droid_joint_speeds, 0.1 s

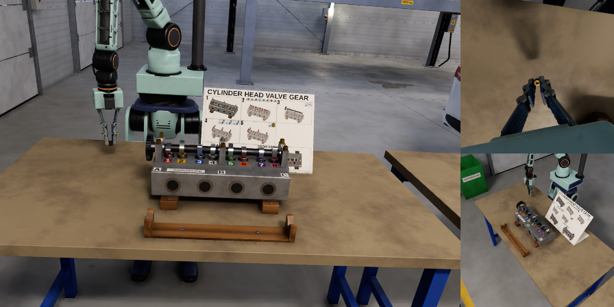R joints 34 35 6 134 -21 11 -30, 323 -161 880, 0 -1 -100, -37 93 -1, 12. Torso joints 446. Base. Camera 1587 178 1387, -92 7 -39, 5 100 7

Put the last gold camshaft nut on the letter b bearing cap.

[-0.05, -0.26, 0.54, -0.03, -0.32, 0.43, -0.66, 0.95, 0.000, 0.000, 0.000, 0.00]
